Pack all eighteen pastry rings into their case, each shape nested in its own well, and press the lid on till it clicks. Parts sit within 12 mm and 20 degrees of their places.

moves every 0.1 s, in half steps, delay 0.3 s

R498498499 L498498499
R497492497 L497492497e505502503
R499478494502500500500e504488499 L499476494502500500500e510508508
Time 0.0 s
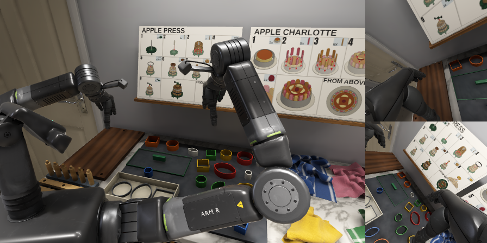C529 R519578402500600500490500600096t515488623i521606624m504606625r487607622l472604602e543582325 L426602441500600500510500400096t515512623i521394624m504394625r487393622l472396602e354574395

R498460492e505472497 L499458494e515504509
R498448492e503456495 L499448494e520496505
R499446494e501448494 L499448494e519488502
R498450499e501450494 L497452497e518484500
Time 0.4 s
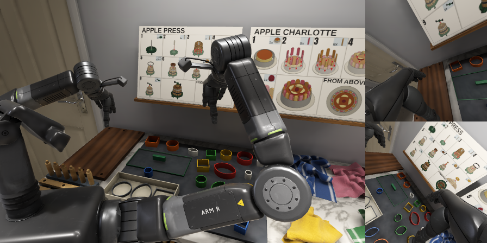C529 R519574401500600501490499600096t515488623i521606624m504606625r487607622l472604602e543579325 L426597441500600501510501400096t515512623i521394624m504394625r487393622l472396602e355575396

R498458500e503456495 L498458500e516480496
R498458500e503458495 L499460502e516480496
R496462501e503458495 L498464500e514482497
R497462503e503458495 L498464500e514484499
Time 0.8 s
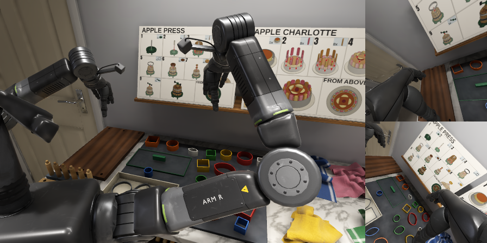C529 R519563401500600501490499600096t515488623i521606624m504606625r487607622l472604602e543567323 L426586440500600501510501400096t515512623i521394624m504394625r487393622l472396602e358571396

R497462503e503458497 L496464501e518486498
R497466503e506464501 L497470503e518494500
R497482503498500500500e507478502 L497484503498500500500e519508503
L499498502e517512504
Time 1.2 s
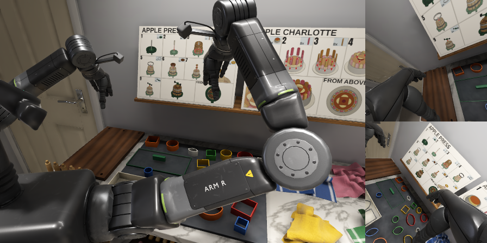C529 R519555401500600501490499600096t515488623i521606624m504606625r487607622l472604602e543558322 L426578440500600501510501400096t515512623i521394624m504394625r487393622l472396602e361568395

R499500502
hold
hold
hold
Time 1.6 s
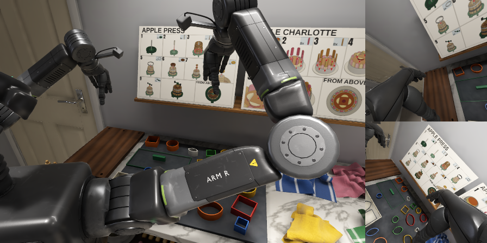C529 R519554402500600499490501600096t515488623i521606624m504606625r487607622l472604602e544555323 L426577441500600499510499400096t515512623i521394624m504394625r487393622l472396602e363569396

B498497495
B492489483
B484479467
B477470452
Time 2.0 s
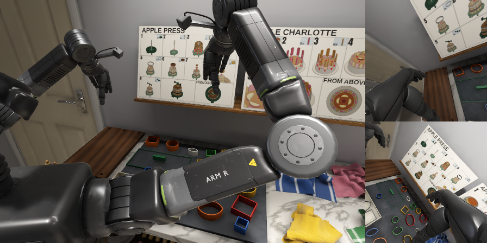C529 R519553401500600500491500600096t515488623i521606624m504606625r487607622l472604602e544554322 L426577441500600500509500400096t515512623i521394624m504394625r487393622l472396602e364569396

B471464441
B467459434
B466458432
B468460435
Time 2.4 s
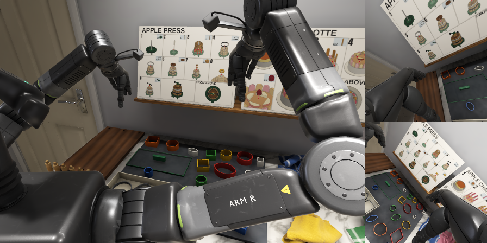C529 R543553378500600500504500600096t515488623i521606624m504606625r487607622l472604602e556555296 L456577430500600500496500400096t515512623i521394624m504394625r487393622l472396602e388569394

B471464441
B477471452
B484480467
B492489482
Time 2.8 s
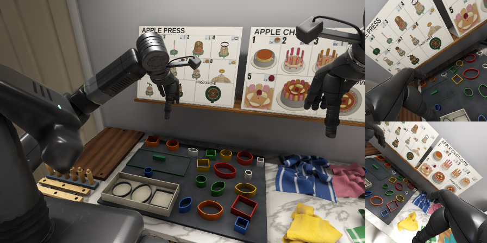C529 R571553338499600500524500597096t515488623i521606624m504606625r487607622l472604602e568554256 L497577406500600500476500403096t515512623i521394624m504394625r487393622l472396602e422569385

hold
hold
hold
hold
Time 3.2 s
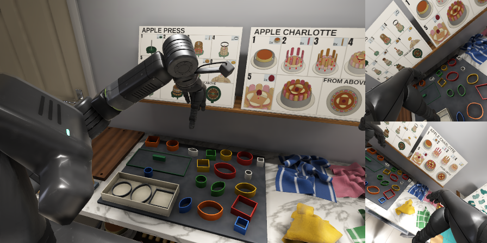C529 R578553323500600500530500595096t515488623i521606624m504606625r487607622l472604602e570554242 L508576396500600500470500405096t515512623i521394624m504394625r487393622l472396602e432570380

hold
hold
hold
hold
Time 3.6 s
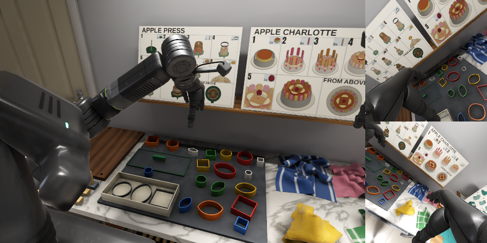C529 R578553325500600500530500595096t515488623i521606624m504606625r487607622l472604602e570554243 L508577398500600500470500405096t515512623i521394624m504394625r487393622l472396602e433569380

hold
hold
hold
Lr500502501
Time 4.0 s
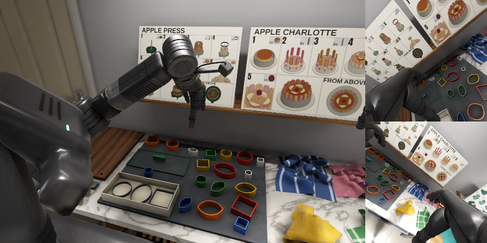C529 R578553325500600500530500595096t515488623i521606624m504606625r487607622l472604602e570554242 L508577397500600500470500405096t515512623i521394624m504394625r487393622l472396602e433569380

Li501500500m501500500r500525500l501510505
Li502500500m502500500r501555484l504540505
Li502500500r502559458l507562483
Lr502536446l506551456
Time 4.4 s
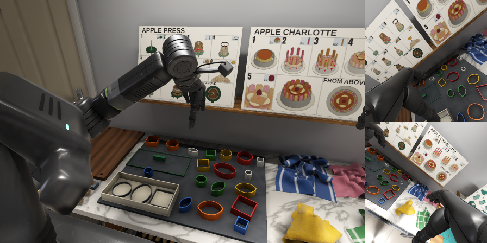C529 R578553325500600500530500595096t515488623i521606624m504606625r487607622l472604602e570555242 L508577397500600500470500405096t515512623i521394624m504394625r487395622l472396602e433569380

Lr501511463l503523457
Ll500502475
Ll500499494
Lr501500499l501500498
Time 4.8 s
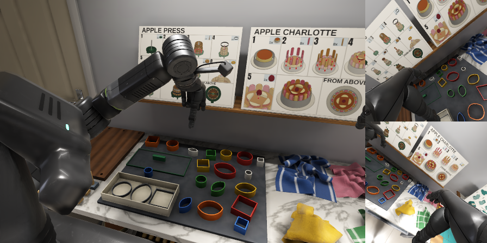C529 R578553325500600500530500595096t515488623i521606624m504606625r487607622l472604602e570555242 L508577397500600500470500405096t515512623i523394624m506394625r490460570l479463569e433569380

Rr500498500 Ll501500498
Ri501500500m501500500r500475500l501490505 Lr500500499
Ri502500500m502500500r501445484l504460505
Ri502500500r502442458l507438483 Ll500499499
Rr502464447l506449456
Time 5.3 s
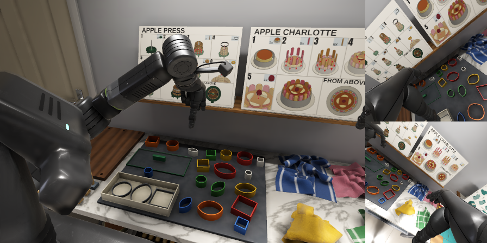C529 R578553325500600500530500595096t515488623i521606624m504606625r487604622l472604602e570555242 L508577397500600500470500405096t515512623i523394624m506394625r490460566l479462561e433569380

Rr501489464l503477457
Rr501499486l500499477
Rr501500496l500501494
R498502500t500503501i500494501m500497500l500501496 L494498501
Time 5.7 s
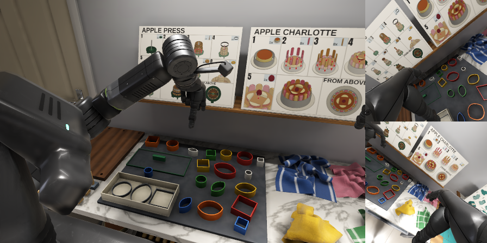C529 R578553325500600500530500595096t515488623i523606624m506606625r490541570l479537569e570555242 L508577397500600500470500405096t515512623i523394624m506394625r490460566l479461560e433569380

R496518501t500509501i500488501m500491500 L480496511e485492506
R496538501t500512501i501486501m500488500 L462494522e460480512
R498560500t500512500i501488500m500488500 L441490535e434468516
R499576502t500511500i500489500m500488500 L424490543e413462515
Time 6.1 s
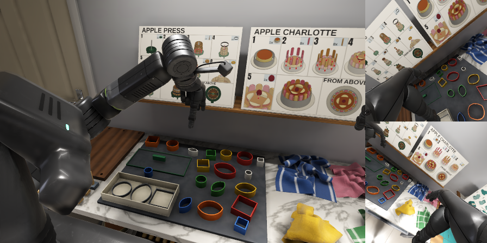C529 R578555325500600500530500595094t515492624i523598625m506602625r490541566l478539561e571556242 L507577398500600500470500405096t515512623i523394624m506394625r490460566l479461560e431569381

R499574504t500513500i500489500m500488500 L421488546e412464511
R499568502t500514500i500489500m500488500 L425492545e419470505
R494558508500498498500t500512500i500489500m501488500 L430494542e429478503
R494552510t500509500i500495500m501490500e536618598 L439498536e441496504
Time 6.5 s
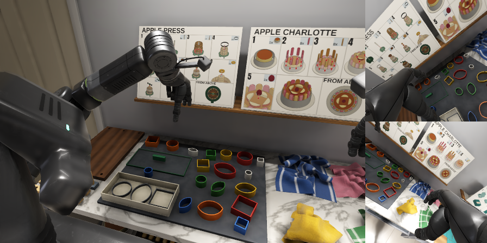C529 R578570325500600500530500595062t515507624i524583626m506586625r491541566l478539560e578572244 L493575406500600500470500405096t515512623i523394624m506394625r490460566l479461560e414562384

R498548509498500500500t500502500i500497500m500495500e518596574 L446498532
R502552501t500502500i500499500m500497500e504576540 L446498532
R499558504t500502500i500497500e496568524 L433502537
R498572509t499500500i500499500m500499500e489576513 L414504546
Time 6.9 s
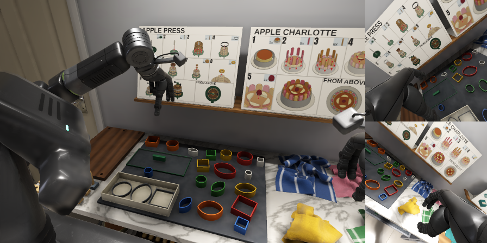C529 R578580327500600501529499596040t515519624i524574626m507574625r491541566l478539560e584591257 L481575414500600500470500405096t515512623i523394624m506394625r490460566l479461560e403560385

R496580516t500501500e484578504 L411506549
R497582519t500501500e481568488 L421508546
R499582523e480552468 L443506535
R500580527e481534455 L462502522
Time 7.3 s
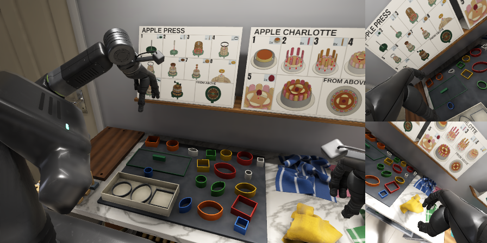C529 R578594328499600500530500596037t515520624i524572626m506572625r491541566l478539560e584608264 L466575423500600500470500405096t515512623i523394624m506394625r490460566l479461560e391563386

R499580531e482524461 L480500509
R499580537501500498500e484528475
R498578544
R496578552502500500500
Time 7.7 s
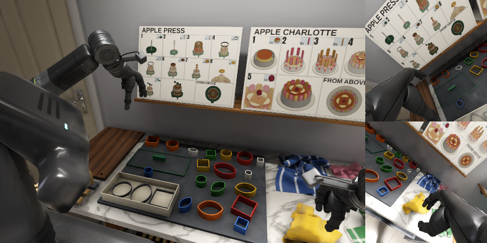C529 R578612334499600500530500596036t515521624i524572626m506572625r491541566l478539560e580619258 L456577429500600500470500405096t515512623i523394624m506394625r490460566l479461560e382566386

R498566558
R499552564502500500500e504506526
R498532575504498499500e512494542
R498518583e516486556
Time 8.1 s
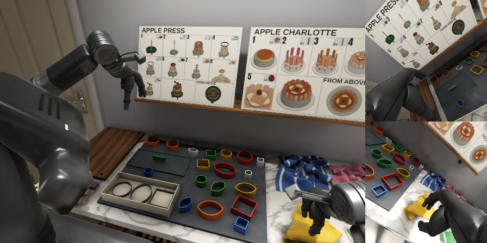C529 R578631345500600500529500596036t515521624i524572626m506572625r491541566l478539560e577624256 L455577429500600500470500405096t515512623i523394624m506394625r490460566l479461560e381567386

R502504590504500499500e512494575
R502496598e502514598
R499492603504500499500e490524612
R497490606
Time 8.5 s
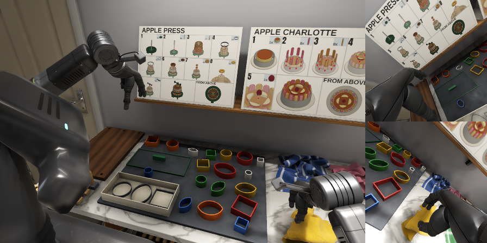C529 R579637360500600501528499596036t515521624i524572626m506572625r491541566l478539560e580622264 L455577429500600500470500405096t515512623i523394624m506394625r490460566l479461560e381566386

R499492603503500497500
R499494605503498497500
R499496603504498499500
R499498603504500499500
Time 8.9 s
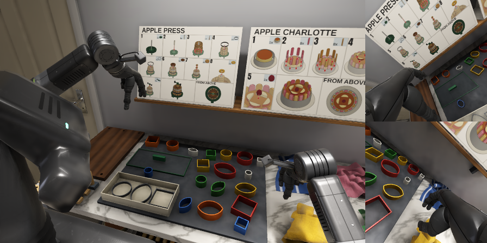C529 R579637382500600502528498596036t515521624i524572626m506572625r491541566l478539560e578626286 L455577430500600500470500405096t515512623i523394624m506394625r490460566l479461560e381566386

R499500603503500497500
R499502603503500497500
R499504605506500499500
R499504603
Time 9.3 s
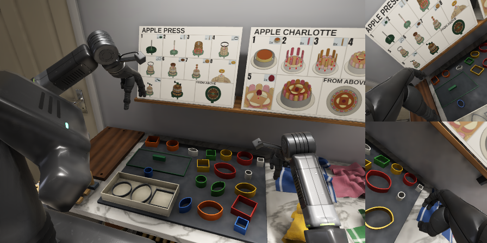C529 R579637404501600503527497596036t515521624i524572626m506572625r491541566l478539560e572626307 L455577430500600500470500405096t515512623i523394624m506394625r490460566l479461560e381566386

R500504593503498497500
R499506579
R499510556
R498514535
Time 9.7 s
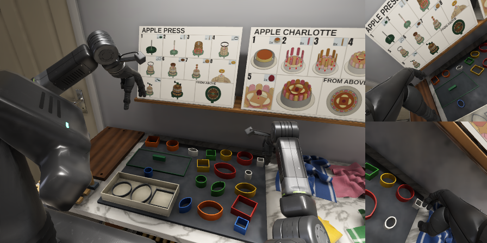C529 R580640428501600505526495596036t515521624i524572626m506572625r491541566l478539560e560618329 L455577430500600500470500405096t515512623i523394624m506394625r490460566l479461560e381566385

R500512516
R499508506
R500504500
R500502498502500500500
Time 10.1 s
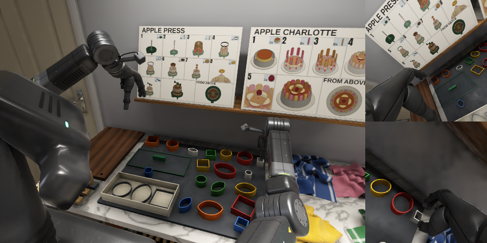C529 R580644437502600505526494596036t515521624i524572626m506572625r491541566l478539560e555613336 L455577430500600500470500405096t515512623i523394624m506394625r490460566l479461560e381566385

hold
L498498499
hold
hold
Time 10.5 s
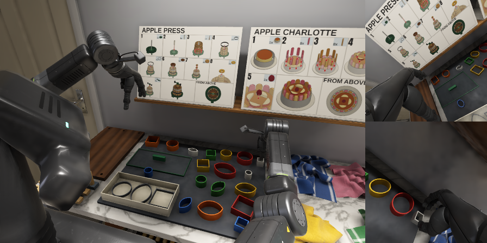C529 R580645438502600507526493596036t515521624i524572626m506572625r491541566l478539560e554614337 L455577430500600500470500405096t515512623i523394624m506394625r490460566l479461560e381566385

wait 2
R499494496 L497496497
R497494495
hold
L499498496
R500496498
hold
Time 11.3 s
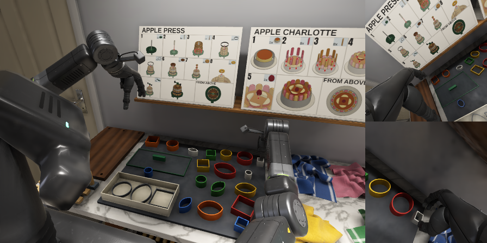C529 R580645437502600507526493596036t515521624i524572626m506572625r491541566l478539560e554614336 L455577430500600500470500405096t515512623i523394624m506394625r490460566l479461560e381566385

R500508498
R499522496500502500500
R499528496
R499524496
R500516498
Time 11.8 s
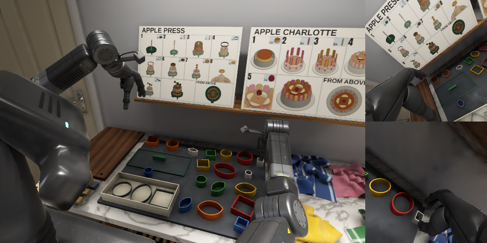C529 R580646437502600507526493596036t515521624i524572626m506572625r491541566l478539560e554614336 L455577429500600500470500405096t515512623i523394624m506394625r490460566l479461560e381566385

R500508498
hold
hold
hold
